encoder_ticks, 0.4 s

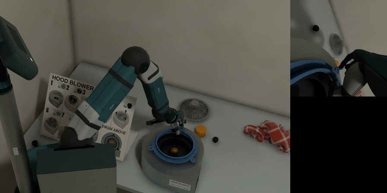R joints 59 41 121 -25 -41, 322 -457 118, -23 -39 -89, 89 -46 -3, 20, tips 17 22 107, 18 70 108, 6 45 63. Torso joints 727. Base. Camera -961 -40 1569, 72 -13 -68, -15 -99 4
2720,2516,3429,1759,1577,20,17,22,107,18,70,108,6,45,63,727,0,0,2048

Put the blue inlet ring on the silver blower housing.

2720,2519,3426,1762,1575,5,17,35,102,19,57,102,6,45,63,727,0,0,2048
